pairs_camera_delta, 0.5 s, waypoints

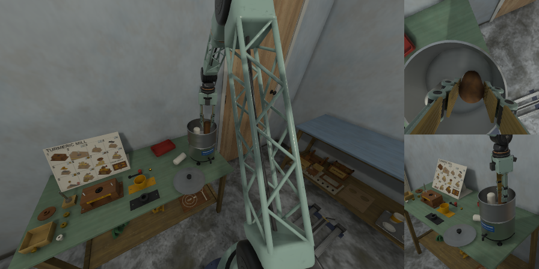R 36 -83 998, 0 81 59, 100 3 -4, 48. Camera 1588, 0 -81 -59

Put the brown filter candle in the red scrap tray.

position x=-19 y=-67 z=-44 rotation rx=-0.3 ry=+1.9 rz=+0.9 grip=-10
